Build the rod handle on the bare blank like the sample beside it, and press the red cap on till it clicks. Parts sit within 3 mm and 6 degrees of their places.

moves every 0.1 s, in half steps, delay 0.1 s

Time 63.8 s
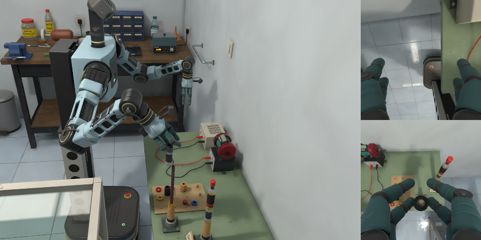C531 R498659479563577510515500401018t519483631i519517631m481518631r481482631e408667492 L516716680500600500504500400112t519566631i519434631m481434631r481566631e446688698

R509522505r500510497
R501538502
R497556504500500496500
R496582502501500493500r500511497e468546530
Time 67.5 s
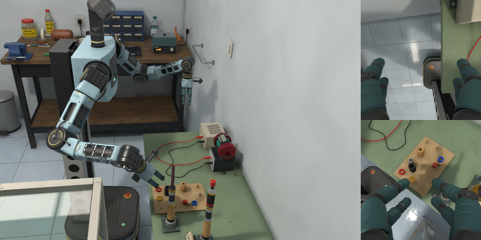C531 R481716497538582542574500433034t519475631i519525631m481525631r481475631e390680505 L516716680500600500504500400112t519566631i519434631m481434631r481566631e446688698

R505520544486454509500
R505520544486456509500
R506520541486456507500
R507520543486456504500
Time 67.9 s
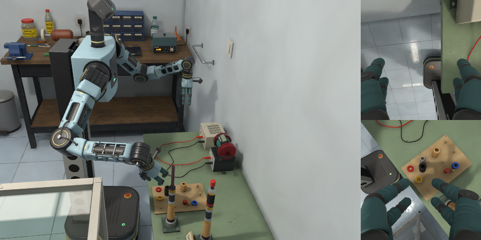C531 R482720504522587544589500455034t519475631i519525631m481525631r481475631e396677500 L515716680500600500504500400112t519566631i519434631m481434631r481566631e446688698

R504522542486456504500
R504522542486456502500
R503524540486456502500
R503526540485456500500
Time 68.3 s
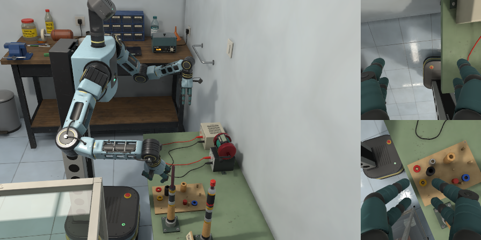C531 R483724511509591540598500479034t519475631i519525631m481525631r481475631e401674497 L515716680500600500504500400112t519566631i519434631m481434631r481566631e446688698

R502528541485456500500e541480483
R502530541485454500500
R499532540486454498500
R499534540486456498500
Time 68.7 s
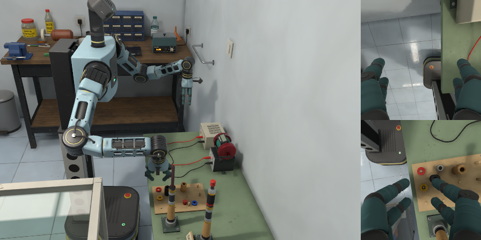C531 R483729517498594533600500504034t519475631i519525631m481525631r481475631e408671494 L515716680500600500504500400112t519566631i519434631m481434631r481566631e446688698

R497536541487456495500
R495538542487458495500
R494546545489466496500
R493552547492476497500
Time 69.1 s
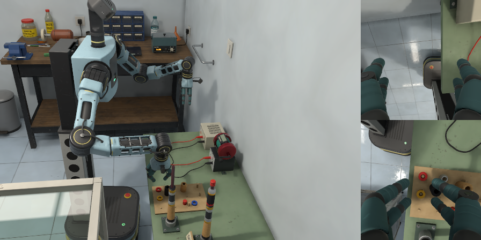C531 R483735524492597523595500530034t519475631i519525631m481525631r481475631e413671494 L515716680500600500504500400112t519566631i519434631m481434631r481566631e446688698

R492552544
R490546536499494498500
R492530521
R494516511
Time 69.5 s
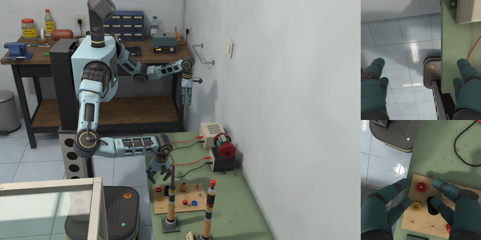C531 R482744531491598519592501540034t519475631i519525631m481525631r481475631e415676497 L516716680500600500504500400112t519566631i519434631m481434631r481566631e446688698

R497504504
hold
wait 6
R499504498t500505500i500494500m500495500r500504500
R499510498
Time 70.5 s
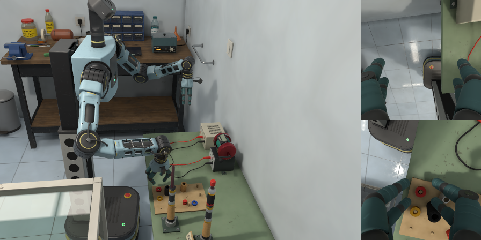C531 R482746532491598519592500540034t519475631i519525631m481525631r481475631e415677497 L515716680500600500504500400112t519566631i519434631m481434631r481566631e446688698

R496518497t500505500m500495500r500504500
R497522499t500505500i500495500m500495500r500504500
R497524499m500496500r500504500
R498524501t500504499i500494498m500495499r500505499
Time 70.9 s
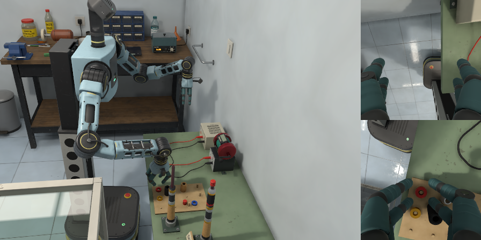C531 R482749531491598519592500540023t519480631i519519631m481520631r481479631e415678498 L515716680500600500504500400112t519566631i519434631m481434631r481566631e446688698

R498524501t500510496i500485494m500486495r500514495
R498522501t500501500i500501500m500499500r500501500
R498518501t500498501i500503501r500499501
R498516501i500507503
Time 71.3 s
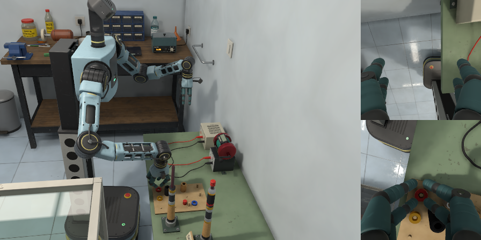C531 R482753531491598519592500540005t519488629i519510628m481511629r481488628e415679499 L515716680500600500504500400112t519566631i519434631m481434631r481566631e446688698

R498514501
R498514501
hold
R498504501
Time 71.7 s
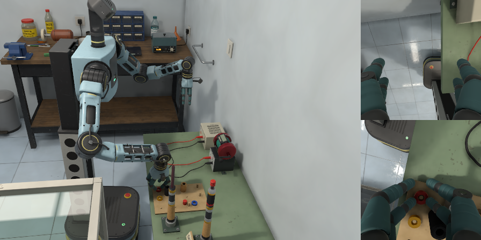C531 R482756531491598520592500540017t519483631i519516631m481516631r481484631e416680500 L515716680500600500504500400112t519566631i519434631m481434631r481566631e446688698

hold
hold
Rt500505500i500495500m500496500r500504500
hold
Rt500505500i500495500m500496500r500504500
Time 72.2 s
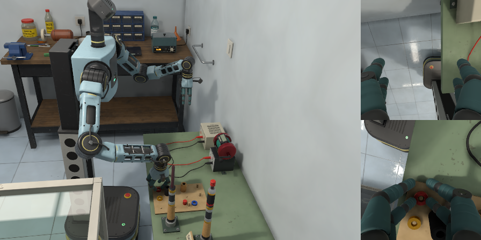C531 R482756531491598519592500540013t519485631i519515631m481516631r481485631e416681501 L515716680500600500504500400112t519566631i519434631m481434631r481566631e446688698

Rt500505500i500494500m500495500r500504500
Rt500505500i500495500m500495500r500504500
Rt500505500i500495500r500504500
Rt500505500i500495500m500501500r500499500
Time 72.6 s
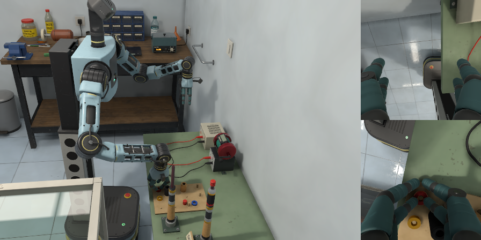C531 R482756531492598519592500540001t519491631i519509631m481512631r481487631e416681500 L515716680500600500504500400112t519566631i519434631m481434631r481566631e446688698

Rt500506497i500490495m500490495r500510495
Rt500514492i500477486m500476487r500524487
Rt500516489i500473482m500471483r500529483
R498498501t500510494i500483490m500480490r500520490
Rt500502498i500494496m500489496r500511496
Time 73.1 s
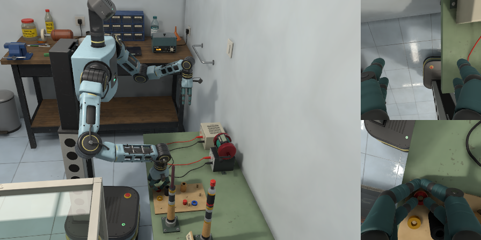C531 R482756531492598519592500540000t519495630i519505630m481512631r481487631e416681500 L515716680500600500504500400112t519566631i519434631m481434631r481566631e446688698

R498492501t500498500i500500499m500495498r500505498
R498482501i500501499
R500468500500506500500
R502456499500516500500
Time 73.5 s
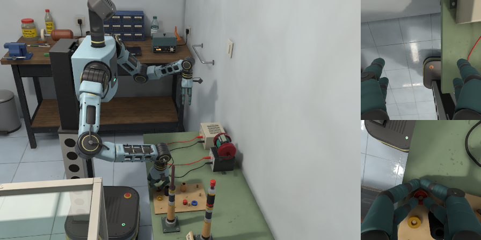C531 R482754531491598519592500540000t519492630i519507630m481512631r481488631e415680500 L516716680500600500504500400112t519566631i519434631m481434631r481566631e446688698

R507444497500526500500t500510495i500484492m500480491r500520491
R514436496500538500500t500519488i500471480m500467479r500533479
R521430493500544500500t500521486i500468476m500463474r500537474
R526432490500548500500t500515491i500477484m500470482r500530482
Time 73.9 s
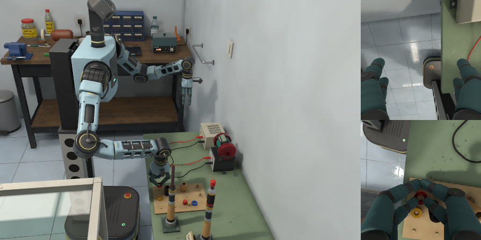C531 R483747531494598520596500528000t519494629i519505629m481511631r481488631e415677498 L515716680500600500504500400112t519566631i519434631m481434631r481566631e446688698

R533436485500548500500t500508496i500486491m500478489r500522489
R539444480500548500500t500501500i500495497m500487495r500513495
R541468479500546500500t500496502i500503501m500495499r500505499
R537504480500544500500t500496501i500503501m500495498r500505498
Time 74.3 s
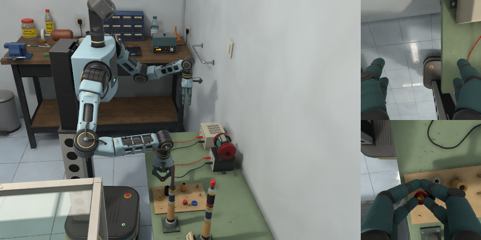C531 R489735528500598521600500498000t519493629i519505629m481512631r481488631e416676497 L515716680500600500504500400112t519566631i519434631m481434631r481566631e446688698

R529532486500538500500r500505498
R516546492500532500500t500504498i500494497m500488495r500512495
R507542497499524498500t500515492i500478487m500473485r500527485
R502536499t500524485i500467474m500461472r500539472
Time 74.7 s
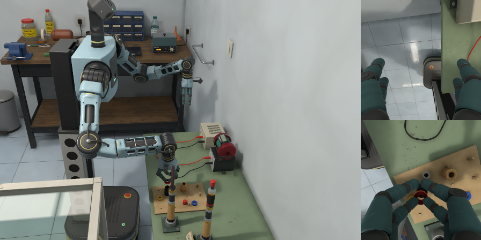C531 R494739526504598521598501478000t519491629i519507629m481512631r481488631e417679499 L516716680500600500504500400112t519566631i519434631m481434631r481566631e446688698

R498526501t500520488i500471478m500463474r500537474
R498516501t500514493i500479486m500470482r500530482
R498508501t500507497i500488493m500478489r500522489
R498504501t500501500i500498499m500487495r500513495
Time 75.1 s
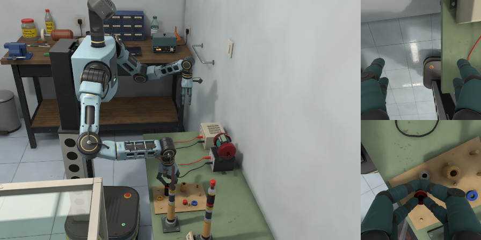C531 R495744525506598520596500472000t519494628i519504628m481511631r481488631e417681501 L515716680500600500504500400112t519566631i519434631m481434631r481566631e446688698

Rt500496502i500505502m500495498r500505498
hold
Rt500497501
Rt500509495i500487492m500480490r500520490
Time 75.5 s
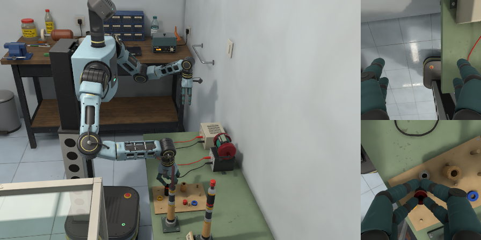C531 R495745525506598520596500472000t519491629i519507629m481511631r481488631e417681501 L515716680500600500504500400112t519566631i519434631m481434631r481566631e446688698

Rt500520488i500472480m500467478r500533478
Rt500524485i500467474m500461471r500540471
Rt500519489i500473480m500464475r500537475
R498498501t500515491i500478484m500467478r500533478
R498496501t500503497i500492494m500480488r500521488
Rt500485503i500515503m500501498r500499498
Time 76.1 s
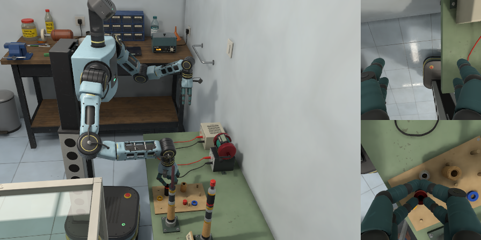C531 R495745526506598520596500472000t519494627i519504627m481511631r481488631e417681501 L515716680500600500504500400112t519566631i519434631m481434631r481566631e446688698

R497494499506500499500t500475504i500528505m500514500r500487500
R496494497514500496500t500477504i500528505m500517501r500484501
R496494497525500493500t500486502i500519503m500516501r500485501
R496496497535500490500t500496500i500507500m500507500r500493500
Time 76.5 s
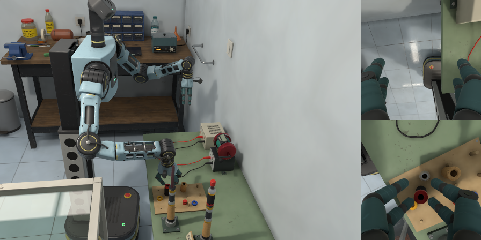C531 R495744525507597524596500472039t519471631i519527631m481523631r481477631e416681501 L516716680500600500504500400112t519566631i519434631m481434631r481566631e446688698

R496502495543500489500t500501500i500501500r500498500
R497508495545500488500i500499500
R497512493544502486500t500502500i500498500
R497512495541502488500t500502500
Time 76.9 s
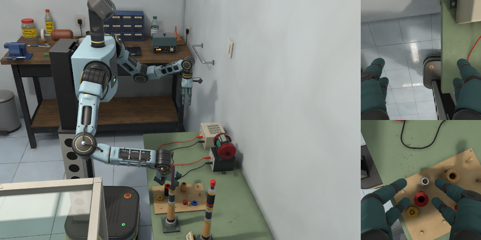C531 R494744525513588547596501473043t519470631i519530631m481527631r481473631e412682502 L515716680500600500504500400112t519566631i519434631m481434631r481566631e446688698

R496508495i500498500
R497504499514500496500
Rt500501500
Ri500499500
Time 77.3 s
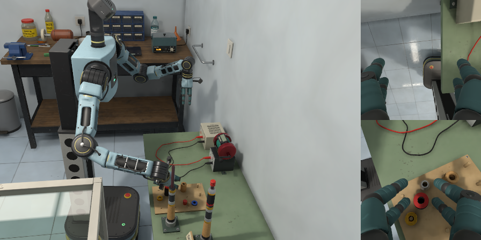C531 R494746524517579559596501472040t519472631i519528631m481527631r481473631e411685504 L515716680500600500504500400112t519566631i519434631m481434631r481566631e446688698

Rt500502500i500499500
Rt500503500i500497500m500498500r500502500
Rt500505500i500495500m500495500r500505500
R498498505t500506500i500495500
Rt500506500i500495500m500496500r500505500
Ri500495500m500496500r500505500
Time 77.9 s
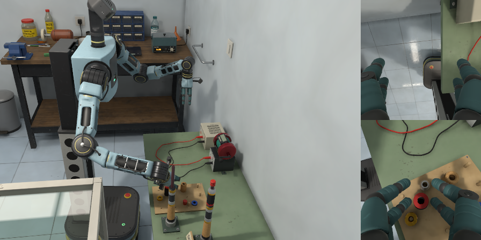C531 R494746525517579559596501472031t519477631i519524631m481524631r481477631e411685504 L515716680500600500504500400112t519566631i519434631m481434631r481566631e446688698

R499500503499502498500t500502499i500496499r500503499
Rt500501500i500499500m500499500r500501500
Rt500504499i500495499m500496499r500505499
R498498501500502500500t500508498i500489497m500489497r500512497
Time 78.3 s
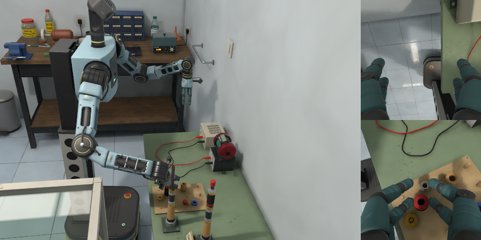C531 R494746525518579559596500471022t519481631i519520631m481521631r481480631e411685505 L515716680500600500504500400112t519566631i519434631m481434631r481566631e446688698

Rt500512495i500482493m500482493r500519493
R498496501t500497501i500502501m500499501r500500501
R498490501
R498484501t500492503m500499501r500499501
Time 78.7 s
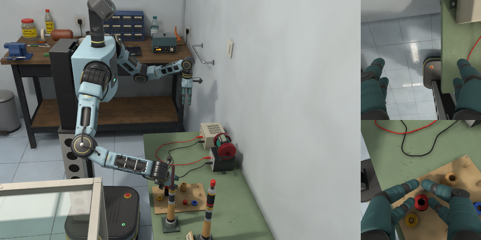C531 R494746525518579559596500471002t519490628i519508627m481519631r481482631e411685505 L515716680500600500504500400112t519566631i519434631m481434631r481566631e446688698

R498470501
R498454501m500497499
R497430493500510500500r500501499
R496408482500524500500m500497499
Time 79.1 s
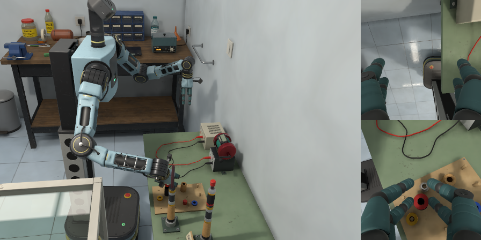C531 R495742525518579559596500470020t519482631i519518631m481520632r481480632e410684504 L515716680500600500504500400112t519566631i519434631m481434631r481566631e446688698

R494394468500536500500m500497499r500502499
R490390456502544499500
R489394448502546499500r500503499
R489400443502548499500
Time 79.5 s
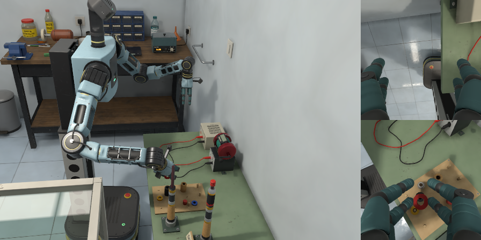C531 R494726520528579555589500455020t519482631i519518631m481519631r481480631e403680501 L515716680500600500504500400112t519566631i519434631m481434631r481566631e446688698

R492406440500548500500m500497499r500504499
R491408438500550500500
R491412438500550500500r500504499
R490412436500550500500
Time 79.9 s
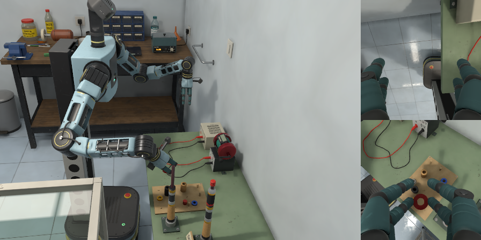C531 R493710510542579545574500432020t519482631i519518631m481519631r481480631e396678501 L515716680500600500504500400112t519566631i519434631m481434631r481566631e446688698

R491414434500550500500
R493414433500548500500r500504499
R496414429500548500500r500505499
R495414427500548500500
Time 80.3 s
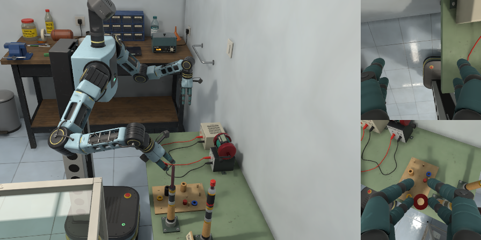C531 R492695499553579531551500414020t519482631i519518631m481519631r481480631e393677501 L515716680500600500504500400112t519566631i519434631m481434631r481566631e446688698

R498416426500546500500
R502424428500542500500m500496499
R509440438500534500500
R514458449500526500500
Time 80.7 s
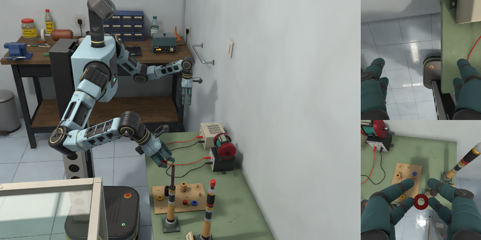C531 R492682486559579517527501404020t519482631i519518631m481519631r481481631e395674498 L515716680500600500504500400112t519566631i519434631m481434631r481566631e446688698

R513474467499516498500r500505498
R508486483
Rm500495498
hold
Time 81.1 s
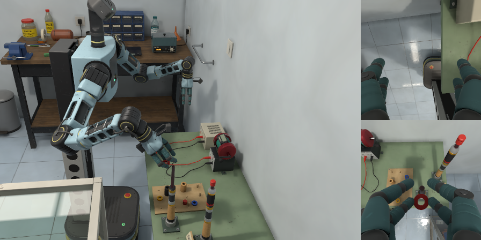C531 R494676479561579510516501401020t519482631i519518631m481520631r481481631e398671496 L516716679500600500504500400112t519566631i519434631m481434631r481566631e446688698

hold
Rr500505499
hold
Rm500494499
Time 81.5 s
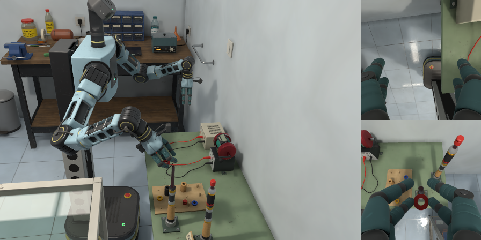C531 R494676479561578510515500401020t519482631i519518631m481519631r481481631e398671496 L515716680500600500504500400112t519566631i519434631m481434631r481566631e446688698

R497498504
hold
hold
hold
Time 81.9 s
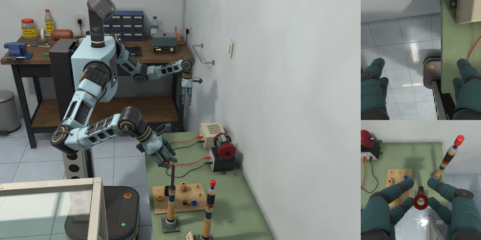C531 R494676479561578510515500401020t519482631i519518631m481519631r481481631e398671496 L515716680500600500504500400112t519566631i519434631m481434631r481566631e446688698

R513502505
R528504507
R536508507r500506498
R531512505
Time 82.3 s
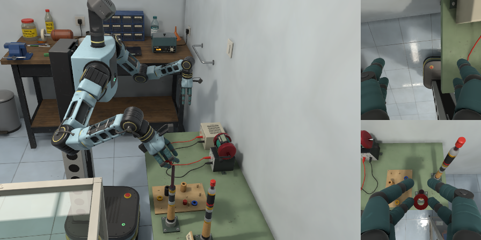C531 R497677479561579510515500401020t519482631i519518631m481519631r481481631e399671495 L515716680500600500504500400112t519566631i519434631m481434631r481566631e446688698

R520516504
R508522503
R501536502m500494498
R499556503e485510509
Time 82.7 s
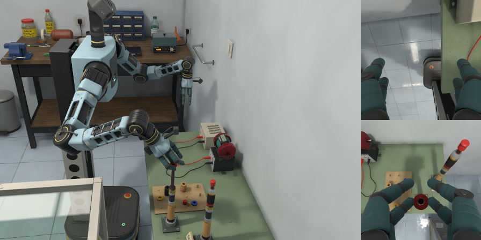C531 R501680480561579510515500401020t519482631i519518631m481519631r481481631e401670494 L516716680500600500504500400112t519566631i519434631m481434631r481566631e446688698

R497578504r500506499
R497592504
R496594502
R496584502m500494498r500507498
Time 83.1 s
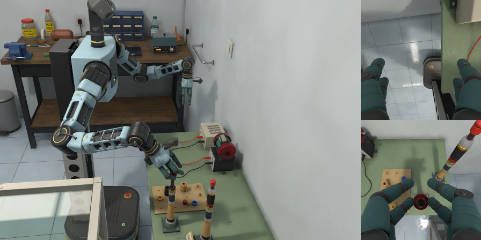C531 R501693480561579510515500401020t519482631i519518631m481519631r481481631e398673497 L515716680500600500504500400112t519566631i519434631m481434631r481566631e446688698

R496566502
R496550502
R496530502
Rm500493498
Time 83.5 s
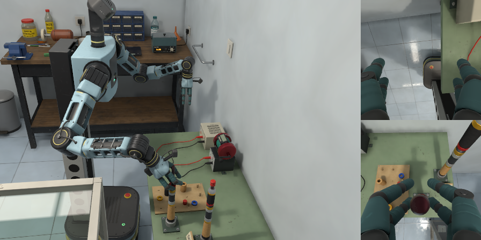C531 R501704480561578510515500401020t519482631i519518631m481519631r481481631e397676500 L515716680500600500504500400112t519566631i519434631m481434631r481566631e446688698

hold
hold
Rt500491500i500509500m500503499r500497498
R498500501501502502500m500504499r500496498
Rm500506499r500495499
